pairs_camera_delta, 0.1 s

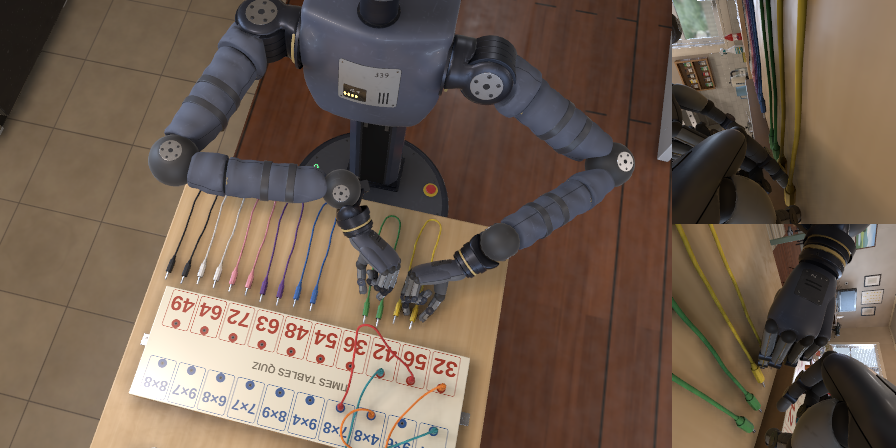R 72 132 1274, -20 87 46, 93 32 -20, 8, tips 15 30 125, 15 64 126, 6 43 74, -10 40 66, -21 39 60. L 160 178 1306, -29 92 25, 94 32 -9, 9, tips 13 -30 124, 15 -63 126, 6 -44 75, -10 -40 66, -21 -39 59. Base. Camera 1291, -1 -37 -93

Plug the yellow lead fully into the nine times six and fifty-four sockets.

R: position x=+0 y=+1 z=+0 grip=+1 thumb thumb_x=+0 thumb_y=+1 thumb_z=+0 index index_x=+0 index_y=-1 index_z=+0 middle middle_x=+0 middle_y=+0 middle_z=-1 little little_x=+0 little_y=+0 little_z=+0 | L: position x=+0 y=+1 z=+2 rotation rx=+0.5 ry=+0.1 rz=+0.0 grip=-9 thumb thumb_x=+3 thumb_y=-6 thumb_z=+0 index index_x=+1 index_y=+6 index_z=+0 middle middle_x=+0 middle_y=+0 middle_z=+0 ring ring_x=+0 ring_y=+0 ring_z=+0 little little_x=+0 little_y=+0 little_z=+0 | base forward=+0 left=+0 turn_left=+0.0
